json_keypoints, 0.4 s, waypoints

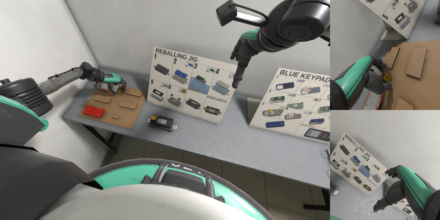R 419 -100 391, 0 0 -100, 100 0 0, 96, tips 15 -12 123, 21 106 124, 4 106 125, -13 107 122, -28 104 102. L 514 414 32, 0 -1 -100, -75 66 -1, 34, tips 15 -22 124, 24 -71 125, 6 -71 125, -10 -40 66, -21 -39 59. Base. Camera 68 18 665, 51 13 -85, 25 -97 0
{"right": {"points": [419.1, -100.2, 510.8, 361.1, -100.3, 390.8, 477.1, -100.3, 390.8], "thumb": [14.9, -12.0, 123.1], "index": [21.1, 105.6, 124.2], "middle": [3.9, 106.3, 125.3], "ring": [-12.6, 106.7, 121.6], "little": [-28.2, 104.4, 102.2]}, "left": {"points": [513.1, 415.4, 151.6, 493.5, 432.0, 31.3, 533.6, 396.3, 31.9], "thumb": [15.0, -22.4, 124.0], "index": [24.2, -71.0, 125.3], "middle": [6.2, -71.3, 125.1], "ring": [-9.6, -40.2, 65.9], "little": [-21.3, -39.1, 59.4]}, "base": [0.0, 0.0, 0.000]}

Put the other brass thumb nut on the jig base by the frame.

{"right": {"points": [419.1, -100.5, 510.8, 361.0, -100.5, 390.8, 477.0, -100.5, 390.8]}, "left": {"points": [513.2, 415.1, 141.2, 493.7, 432.1, 21.0, 533.8, 396.4, 21.5], "thumb": [15.1, -22.4, 124.0], "index": [24.1, -71.6, 125.3], "ring": [-9.7, -40.4, 65.5], "little": [-21.2, -39.1, 58.9]}}
